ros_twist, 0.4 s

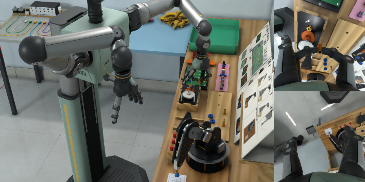R 399 -295 396, 1 0 -100, 0 100 0, 126, tips 0 -75 145, 23 74 147, 0 74 147, -23 74 147. L 394 402 116, -2 -4 -100, 86 51 -4, 6, tips 0 14 128, 23 -86 142, 0 -9 130, -23 -84 143. Camera 1134 -1300 1353, -46 68 -57, 84 54 -4

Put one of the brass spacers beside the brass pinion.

right_twist: {linear: {x: -0.001, y: 0.001, z: 0.000}, angular: {x: 0.00, y: 0.00, z: 0.00}}
right_gripper: {position: 0.126}
right_thumb: {thumb_x: 0.000, thumb_y: 0.000, thumb_z: 0.000}
right_index: {index_x: 0.000, index_y: 0.000, index_z: 0.000}
right_middle: {middle_x: 0.000, middle_y: 0.000, middle_z: 0.000}
right_ring: {ring_x: 0.000, ring_y: 0.000, ring_z: 0.000}
left_twist: {linear: {x: -0.137, y: 0.079, z: -0.019}, angular: {x: 0.01, y: -0.01, z: -0.20}}
left_gripper: {position: 0.000}
left_thumb: {thumb_x: 0.000, thumb_y: 0.000, thumb_z: 0.000}
left_index: {index_x: 0.000, index_y: 0.000, index_z: 0.000}
left_middle: {middle_x: 0.000, middle_y: 0.000, middle_z: 0.000}
left_ring: {ring_x: 0.000, ring_y: 0.000, ring_z: 0.000}
